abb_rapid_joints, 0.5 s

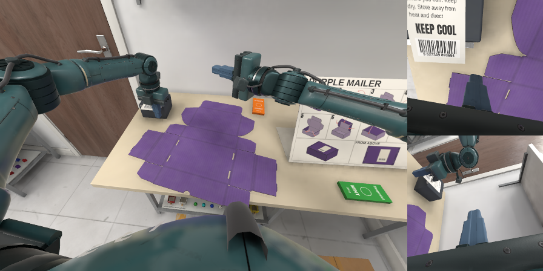R joints 85 32 -89 97 23 -9 -26, 576 63 298, 53 84 -9, 7 6 100, 0. L joints 91 35 -106 58 99 -77 15, 595 301 80, 1 0 -100, -12 -99 0, 0. Torso joints 374. Base. Head 11 46. Camera 108 15 503, 68 13 -72, 19 -98 0
T_ROB_R: MoveAbsJ [84.7,32.0,-88.9,97.5,23.4,-8.8,-26.3], vmax, fine, tool0;
T_ROB_R: g_MoveTo 0.0;
T_ROB_L: MoveAbsJ [91.2,35.2,-106.0,58.3,98.7,-77.3,15.3], vmax, fine, tool0;
T_ROB_L: g_MoveTo 0.0;
Set_torso [374.0];
Set_base [0.0,0.0,0.0];
Set_head [10.7,46.0];

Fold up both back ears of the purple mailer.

T_ROB_R: MoveAbsJ [84.7,30.9,-92.6,90.9,56.8,-43.1,9.8], vmax, fine, tool0;
T_ROB_R: g_MoveTo 0.3;
T_ROB_L: MoveAbsJ [92.2,35.0,-108.0,58.4,100.2,-76.5,15.2], vmax, fine, tool0;
Set_base [0.1,0.0,0.0];
Set_head [10.7,45.8];
